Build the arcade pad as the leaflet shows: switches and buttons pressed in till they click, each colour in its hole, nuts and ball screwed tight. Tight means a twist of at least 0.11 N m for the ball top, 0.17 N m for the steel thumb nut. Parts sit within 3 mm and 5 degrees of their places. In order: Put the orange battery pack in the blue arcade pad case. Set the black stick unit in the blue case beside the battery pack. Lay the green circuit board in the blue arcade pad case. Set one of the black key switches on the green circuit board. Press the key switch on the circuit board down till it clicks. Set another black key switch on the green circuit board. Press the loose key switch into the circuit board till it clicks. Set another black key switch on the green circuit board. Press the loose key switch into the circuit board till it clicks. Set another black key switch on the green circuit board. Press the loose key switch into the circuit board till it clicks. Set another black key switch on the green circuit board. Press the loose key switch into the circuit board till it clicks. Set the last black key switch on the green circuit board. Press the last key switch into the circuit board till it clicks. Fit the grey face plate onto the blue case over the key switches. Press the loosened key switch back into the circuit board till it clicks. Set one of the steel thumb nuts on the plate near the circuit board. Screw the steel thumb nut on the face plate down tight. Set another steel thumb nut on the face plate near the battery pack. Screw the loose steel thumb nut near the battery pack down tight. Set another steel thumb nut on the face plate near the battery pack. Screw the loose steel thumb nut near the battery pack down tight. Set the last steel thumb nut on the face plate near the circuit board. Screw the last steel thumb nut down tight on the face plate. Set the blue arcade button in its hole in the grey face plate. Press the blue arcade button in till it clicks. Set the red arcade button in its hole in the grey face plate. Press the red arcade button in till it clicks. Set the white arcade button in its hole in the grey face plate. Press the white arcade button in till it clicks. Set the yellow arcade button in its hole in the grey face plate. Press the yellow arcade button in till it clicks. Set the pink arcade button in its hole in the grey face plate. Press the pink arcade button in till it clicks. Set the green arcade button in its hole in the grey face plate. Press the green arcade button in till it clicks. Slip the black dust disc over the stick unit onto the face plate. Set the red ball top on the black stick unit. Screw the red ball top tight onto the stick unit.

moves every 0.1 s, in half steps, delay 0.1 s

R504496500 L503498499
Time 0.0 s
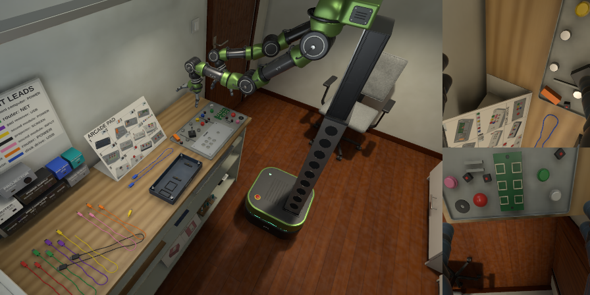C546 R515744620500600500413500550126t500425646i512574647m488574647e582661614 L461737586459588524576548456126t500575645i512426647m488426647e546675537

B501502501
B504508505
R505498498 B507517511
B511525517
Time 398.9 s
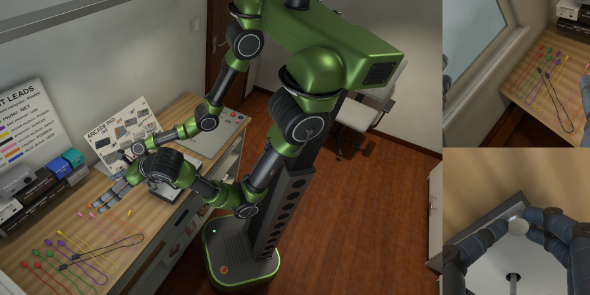C546 R426780448500600500447500585015t500484644i512515645m488516646e493687480 L422665362419553475494534594126t500575645i512425647m488426646e529690374

R502498501500560500500t500519491
R502498501500584500500
R502498501499600502500
R505498503500606500500
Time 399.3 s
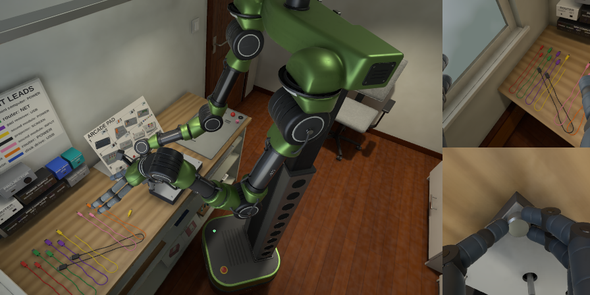C546 R425780448500600500476500597014t500484644i512513645m488518646e497689481 L422665362419553475494534594126t500575645i512425647m488426646e529690374

R507498503500608500500t500517493i500492497m500481493
R508500502498594499500
R511504501497564501500t500513495i500497498m500480492
Rt500506499i500501500m500484494
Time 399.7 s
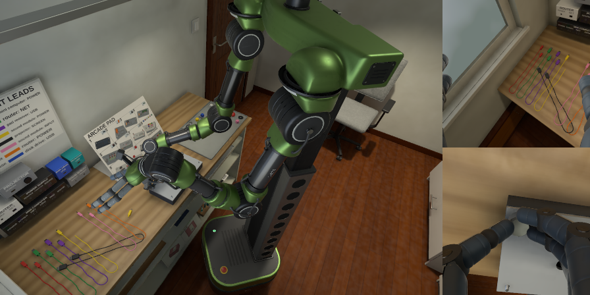C546 R424779449500600500529500596006t500490642i512509644m488517646e508691483 L422665362419553475494534594126t500575645i512425647m488426646e529690374

Rt500505499i500499499m500490497
Rt500501500i500503500m500493498
Rt500497501i500506501m500496499
hold
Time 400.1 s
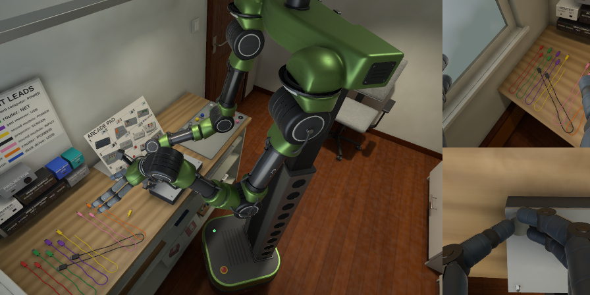C546 R424779449499600499538501593006t500490642i512509644m488518646e510692483 L422665362419553475494534594126t500575645i512425647m488426646e529690374

Rt500496502i500506501m500497499
R509508500t500493503i500506502m500499500
Rt500490503i500508502m500504501
Rt500489503i500507502m500505501
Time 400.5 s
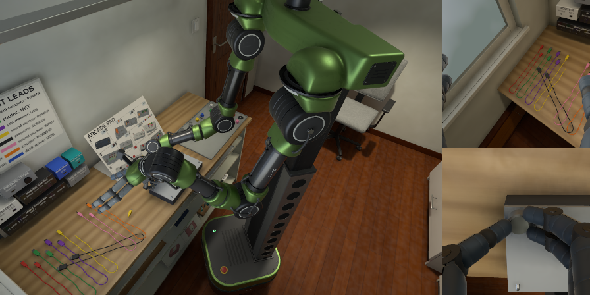C546 R425779449499600499538501592015t500485644i512516646m488518646e511692483 L422665362419553475493534594126t500575645i512425647m488426646e529690374

Rt500492502i500506501m500505501
Ri500503500m500503500
Rt500499500m500501500
hold
R502498501500494500500
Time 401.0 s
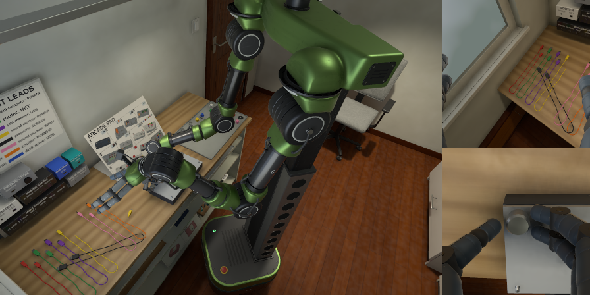C546 R425780449500600500538500592030t500476646i512522647m488523647e511692483 L422665362419553475493534594126t500575645i512425647m488426646e529690374

R500498500503478499500
R500498500503454499500
R500500500504422500500
R503500499504404500500
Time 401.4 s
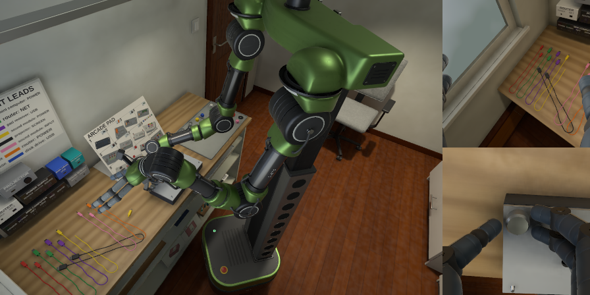C546 R426780449500600501529499596029t500476646i512523647m488523647e509691483 L422665362419553475493534594126t500575645i512425647m488426646e529690374

R503500499504402500500
R503500499504426500500
R503500499503464499500
R503500499503494499500
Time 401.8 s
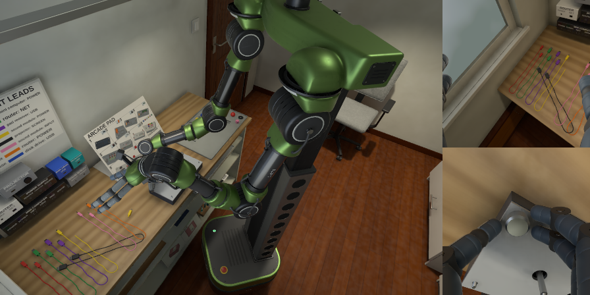C546 R425780449498600503480497598029t500476646i512523647m488523647e501690481 L422665362419553475494534594126t500575645i512425647m488426646e529690374

R502498501
R502498501500506500500
hold
hold
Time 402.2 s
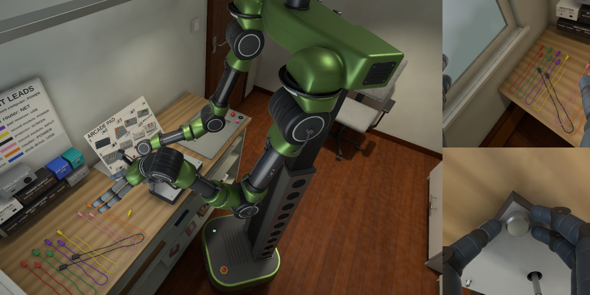C546 R426780449499600504477496597029t500476646i512523647m488523647e500689481 L422665362419553475493534594126t500575645i512425647m488426646e529690374

hold
Rt500505500i500495500m500495500
hold
Rt500505500i500495500m500495500
Rt500500499i500495500m500495500
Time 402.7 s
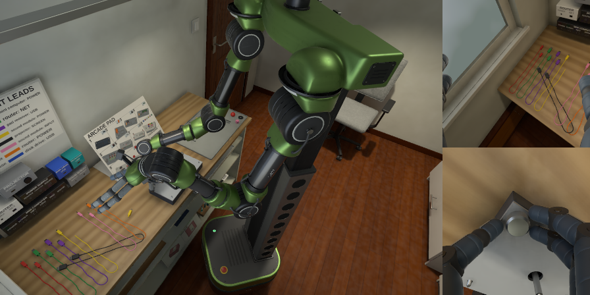C546 R426780448499600504478496598024t500478646i512520647m488520647e500689481 L422665362419553475494534594126t500575645i512425647m488426646e529690374

Rt500507498i500497499m500496499
Rt500515494i500491496m500490496
Rt500524490i500485494m500484493
Rt500527486i500482492m500481491
Rt500527487m500481492
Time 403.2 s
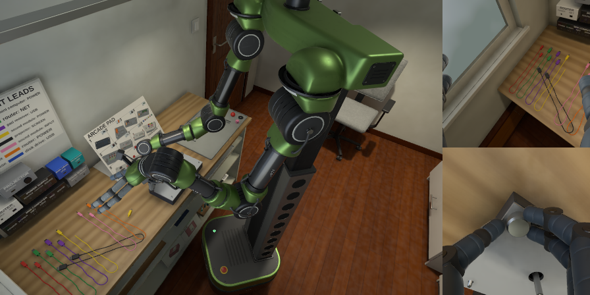C546 R425780448499600503478496598019t500480645i512515645m488517646e500689481 L422665362419553475494534594126t500575645i512425647m488426646e529690374

Ri500484493m500480492
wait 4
R504498502503502499500
R504498502503512499500
R504498502503516499500
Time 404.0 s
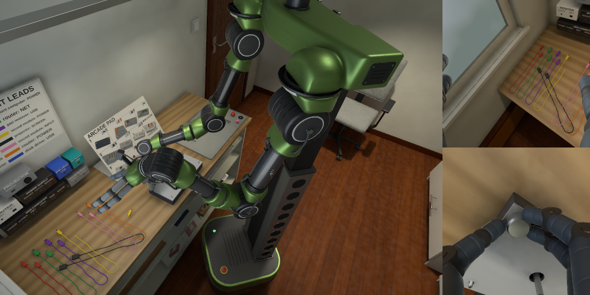C546 R425780448499600503480497598018t500480645i512514645m488517646e500689481 L422665362419553475494534594126t500575645i512425647m488426646e529690374

hold
Ri500486494m500480491
R506498501500502500500m500479491
hold
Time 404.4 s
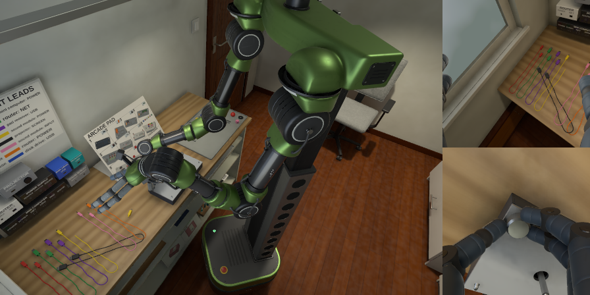C546 R425780448499600504487496599016t500482644i512512645m488517646e501690481 L422665362419553475494534594126t500575645i512425647m488426646e529690374

hold
hold
R506498501501514498500
R506498501501528498500
